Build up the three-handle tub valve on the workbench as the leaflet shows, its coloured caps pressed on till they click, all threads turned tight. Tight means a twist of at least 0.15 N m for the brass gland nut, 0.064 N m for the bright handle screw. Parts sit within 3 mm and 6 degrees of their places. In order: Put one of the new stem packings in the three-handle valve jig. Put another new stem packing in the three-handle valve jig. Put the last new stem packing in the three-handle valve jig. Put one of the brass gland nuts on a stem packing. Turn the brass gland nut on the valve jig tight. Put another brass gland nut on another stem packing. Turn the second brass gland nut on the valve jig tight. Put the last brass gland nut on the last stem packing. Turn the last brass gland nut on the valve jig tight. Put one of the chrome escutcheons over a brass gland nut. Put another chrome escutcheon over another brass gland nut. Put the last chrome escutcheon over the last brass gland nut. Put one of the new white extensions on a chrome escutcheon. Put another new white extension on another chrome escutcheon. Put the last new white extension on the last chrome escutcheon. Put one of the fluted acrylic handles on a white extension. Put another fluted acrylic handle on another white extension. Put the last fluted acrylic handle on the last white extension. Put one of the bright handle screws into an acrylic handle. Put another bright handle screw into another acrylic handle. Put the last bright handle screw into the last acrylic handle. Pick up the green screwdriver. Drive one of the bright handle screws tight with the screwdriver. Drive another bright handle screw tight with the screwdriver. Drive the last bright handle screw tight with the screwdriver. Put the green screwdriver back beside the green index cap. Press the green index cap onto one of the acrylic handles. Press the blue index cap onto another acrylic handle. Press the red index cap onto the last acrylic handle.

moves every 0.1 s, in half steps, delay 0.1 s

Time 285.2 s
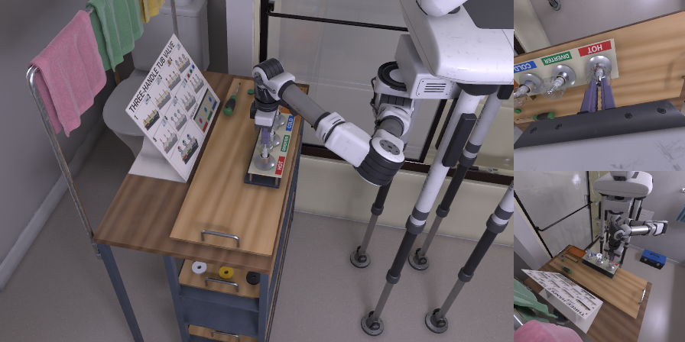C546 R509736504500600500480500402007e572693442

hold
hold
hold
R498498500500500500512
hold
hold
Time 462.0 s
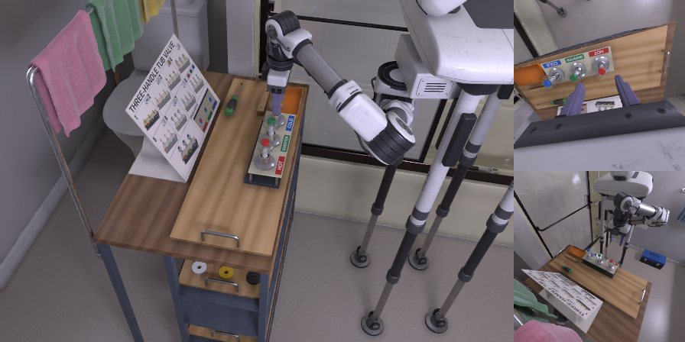C546 R516702503500600500480500402055e575679446

done
